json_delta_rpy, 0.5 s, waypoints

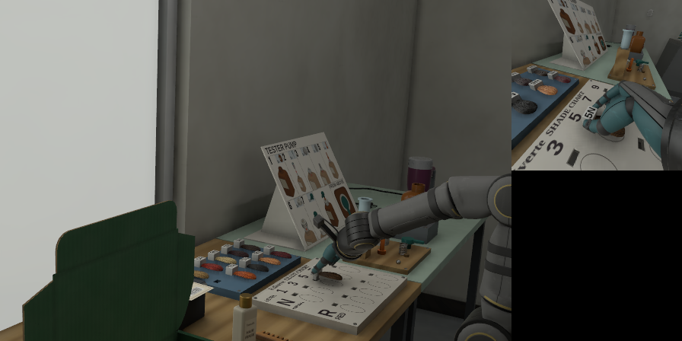R 456 -154 29, 64 -1 -77, 0 -100 1, 12, tips 13 21 104, 13 55 105, 5 37 53. Base. Camera -80 1161 521, 47 -86 -19, -87 -48 5

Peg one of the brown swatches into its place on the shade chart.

{"arm": {"position": {"x": -0.5, "y": -0.4, "z": -10.4}, "grip": 0.00, "thumb": {"thumb_x": 1.4, "thumb_y": 10.9, "thumb_z": -2.5}, "index": {"index_x": 2.1, "index_y": -10.8, "index_z": -3.4}, "middle": {"middle_x": 0.0, "middle_y": 0.0, "middle_z": -0.1}}, "base": {"forward": -0.2, "left": 0.0, "turn_left": 0.0}}
